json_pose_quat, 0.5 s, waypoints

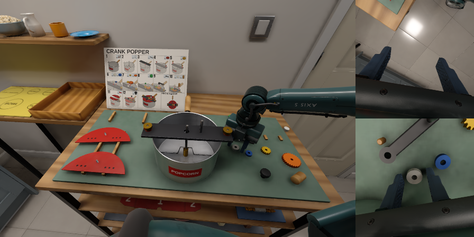R 407 -315 873, 0 0 -100, -79 -62 0, 39. L 364 360 1032, 0 -1 -100, -100 -8 0, 78. Base. Head -13 41. Camera 112 -19 1313, 74 -17 -65, -23 -97 0
{"right": {"position": [0.407, -0.315, 0.873], "rotation": [0.001, 0.899, -0.438, -0.002], "gripper": 0.039}, "left": {"position": [0.364, 0.360, 1.032], "rotation": [0.002, 0.736, -0.677, 0.004], "gripper": 0.078}, "base": [0.000, 0.000, 0.000], "head": [-0.229, 0.708]}

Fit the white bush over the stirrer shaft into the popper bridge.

{"right": {"position": [0.407, -0.315, 0.871], "rotation": [0.000, 0.899, -0.438, -0.001], "gripper": 0.001}, "head": [-0.227, 0.708]}
